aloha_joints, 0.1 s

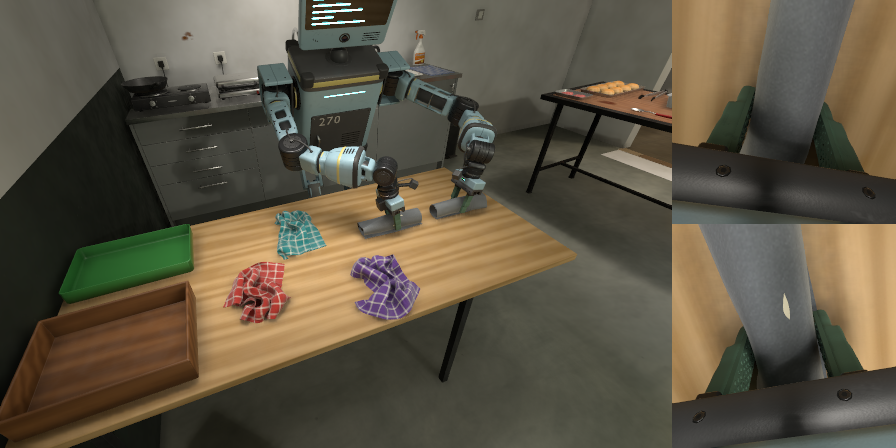R joints 96 8 -80 63 -103 77 -37, 581 5 21, 1 21 -98, 100 -1 1, 49. L joints 94 41 -77 74 -94 78 -60, 585 269 21, -1 -21 -98, -100 0 1, 49. Torso joints 422. Base. Camera 1370 -480 681, -76 26 -59, 35 94 -4
[1.635, 0.720, -1.345, 1.293, -1.641, 1.369, -1.044, 0.45, 1.669, 0.139, -1.399, 1.098, -1.804, 1.351, -0.640, 0.45, 0.422, 0.000, 0.000, 0.000]

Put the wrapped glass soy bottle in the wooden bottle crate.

[1.635, 0.720, -1.345, 1.293, -1.641, 1.369, -1.044, 0.36, 1.669, 0.139, -1.399, 1.098, -1.804, 1.351, -0.640, 0.36, 0.422, 0.000, 0.000, 0.000]
